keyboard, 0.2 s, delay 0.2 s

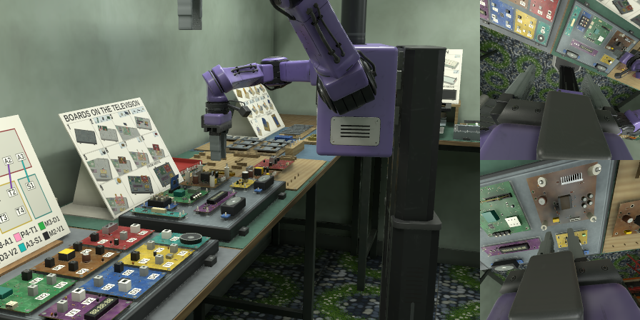R -60 348 1690, 1 100 1, 33 -1 94, 29. L -107 -12 1341, 0 100 0, 13 0 99, 94. Base. Camera 1275, 0 21 98, 100 -1 0

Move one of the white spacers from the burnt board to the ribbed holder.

R> a1 f5 x3
